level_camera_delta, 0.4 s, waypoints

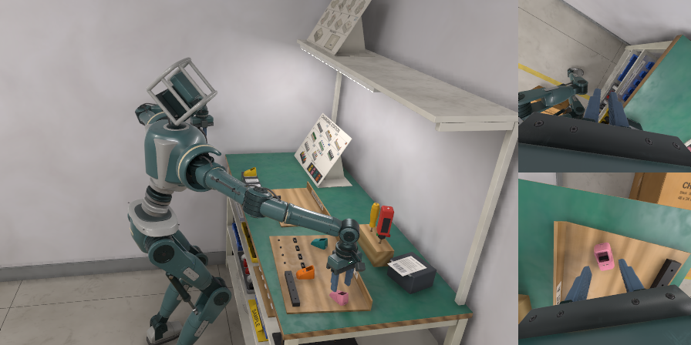R 316 929 1146, 0 100 0, -84 0 -54, 50. L -258 816 2133, 0 100 0, 89 0 46, 16. Base. Camera 997, 2 42 91, 100 -5 0

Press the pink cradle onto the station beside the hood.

R500529500 L500500500 B500500500
